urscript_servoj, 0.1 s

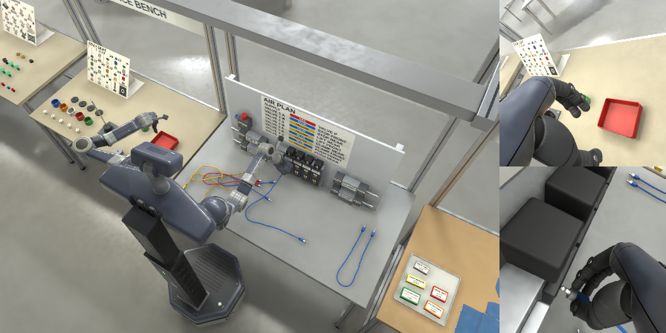R joints -10 46 11 60 -36 -90 93, 639 -248 973, 28 17 -94, 1 -98 -17, 9, tips 14 35 124, 23 59 125, 5 59 125, -10 43 56, -22 42 51. L joints 95 101 -85 116 65 -74 71, 410 451 1158, 3 4 -100, -72 -69 -5, 50, tips 15 -15 125, 24 -80 126, 7 -79 126, -10 -40 66, -21 -39 59. Torso joints 690. Base. Camera -371 -766 2748, 43 33 -84, 53 -84 -6
servoj([-0.1783, 0.8046, 0.1937, 1.0439, -0.6206, -1.5762, 1.6235]) # right
rq_move(231) # right
set_thumb([0.014, 0.035, 0.124]) # right
set_index([0.023, 0.059, 0.125]) # right
set_middle([0.005, 0.059, 0.125]) # right
set_ring([-0.010, 0.043, 0.056]) # right
set_little([-0.022, 0.042, 0.051]) # right
servoj([1.6513, 1.7638, -1.4832, 2.0195, 1.1274, -1.2994, 1.2321]) # left
rq_move(123) # left
set_thumb([0.015, -0.015, 0.125]) # left
set_index([0.024, -0.080, 0.126]) # left
set_middle([0.007, -0.079, 0.126]) # left
set_ring([-0.010, -0.040, 0.066]) # left
set_little([-0.021, -0.039, 0.059]) # left
set_torso([0.690])
set_base([0.000, 0.000, 0.0000])

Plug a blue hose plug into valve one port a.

servoj([-0.1752, 0.8184, 0.1931, 1.0213, -0.6221, -1.5677, 1.6283]) # right
rq_move(255) # right
set_thumb([0.017, 0.059, 0.115]) # right
set_index([0.022, 0.048, 0.121]) # right
set_middle([0.005, 0.046, 0.119]) # right
set_base([0.000, 0.000, -0.0006])
